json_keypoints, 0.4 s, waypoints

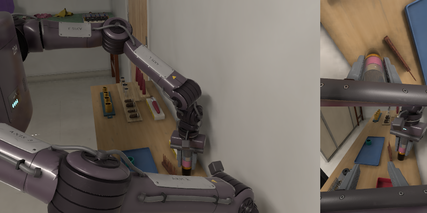R 534 -89 156, -33 87 -37, 93 36 0, 56. L 587 123 50, 0 0 -100, -92 40 0, 38. Base. Camera 385 -673 718, 12 87 -47, 99 -13 0
{"right": {"points": [573.6, -192.9, 200.4, 498.5, -102.4, 155.6, 569.5, -75.2, 155.9]}, "left": {"points": [586.5, 122.9, 170.4, 560.0, 134.3, 50.3, 613.1, 111.4, 50.4]}, "base": [0.0, 0.0, 0.000]}

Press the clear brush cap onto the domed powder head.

{"right": {"points": [575.2, -192.4, 199.8, 500.0, -102.0, 155.1, 571.0, -74.8, 155.3]}, "left": {"points": [585.1, 123.0, 153.8, 555.8, 134.4, 34.7, 606.7, 112.5, 33.0]}, "base": [0.1, 0.0, 0.000]}
